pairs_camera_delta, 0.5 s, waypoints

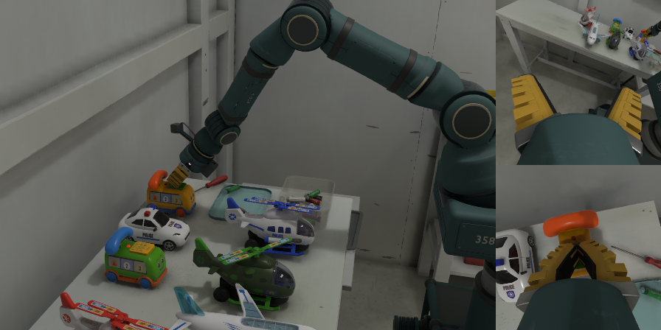R -181 35 1386, -62 64 46, 27 -38 89, 0. L 569 209 742, -93 29 20, 3 -49 87, 87. Camera 679, 2 -92 -40

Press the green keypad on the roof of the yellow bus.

R: position x=+28 y=-61 z=-34 rotation rx=+0.2 ry=+0.1 rz=-0.3 grip=+40 | L: position x=-1 y=+0 z=+0 grip=+1
